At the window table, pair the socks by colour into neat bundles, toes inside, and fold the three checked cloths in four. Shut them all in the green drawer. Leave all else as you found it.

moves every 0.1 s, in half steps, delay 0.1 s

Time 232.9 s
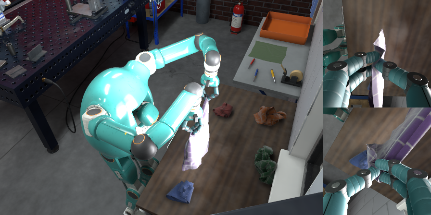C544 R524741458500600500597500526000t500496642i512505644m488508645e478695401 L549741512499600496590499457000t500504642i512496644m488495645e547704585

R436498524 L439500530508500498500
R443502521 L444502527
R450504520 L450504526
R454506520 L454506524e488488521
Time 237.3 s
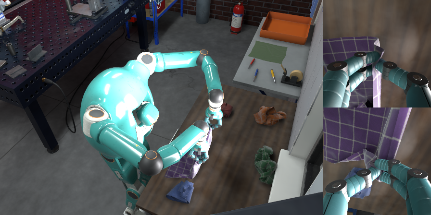C544 R535792452500600501600500491000t500496642i512504644m488509645e482718400 L560792505500600501590500457000t500504642i512496644m488495645e550727579

R538542477 L540542485498498501500
R538542477 L538544486
R538540477 L540540485
R537540475 L540540485499500498500
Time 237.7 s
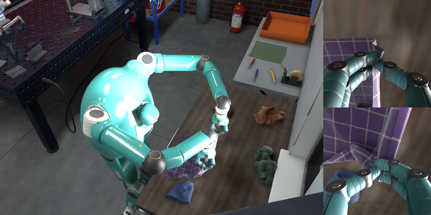C544 R543800448500600501600500491000t500496642i512504644m488509645e485723404 L568801502500600500591501458000t500504642i512496644m488495645e550731574

R535540476 L539540484
R536540478 L538542486
R538540477 L538542486
R536540478 L538540486
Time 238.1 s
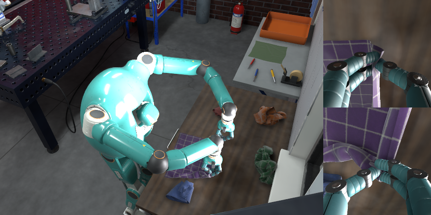C544 R551809445500600501600500491000t500496642i512504644m488509645e488729409 L577809498500600500590500457000t500504642i512496644m488495645e550736567

R532532480 L536532487
R527522482 L531524490
R525518483 L528518489
R523516484i500488495 L527518491
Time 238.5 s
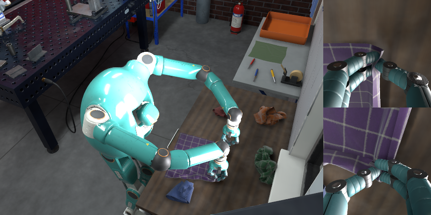C544 R558814441500600500600500491000t500496642i512504644m488509645e491734415 L583815495500600500590500457000t500504642i512496644m488495645e550739560

R520514486 L522516494
R514510489 L516512497
R507506492 L511506499
R502504495
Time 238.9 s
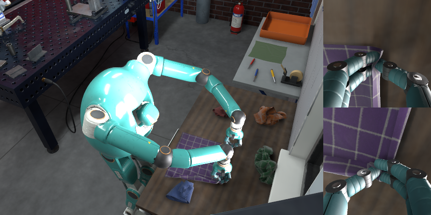C544 R562817439500600500600500491000t500496642i512504644m488509645e493737420 L587817493500600501590500457000t500504642i512496644m488495645e549741555

Rt500516491
hold
Rm500483492
R501502493i500488494
R504504489
R505508487
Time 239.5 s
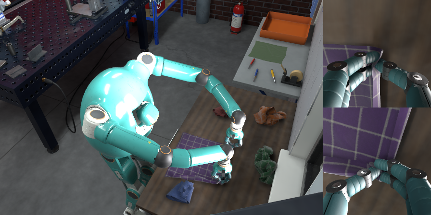C544 R562817439500600500600500491000t500496642i512504644m488509646e493737420 L587817493500600500590500457000t500504642i512496644m488495645e549741554

R504510485
R503508488t500511494i500492496m500487494
R501504488t500499500i500501500m500496499
Rt500491503i500508502m500504501
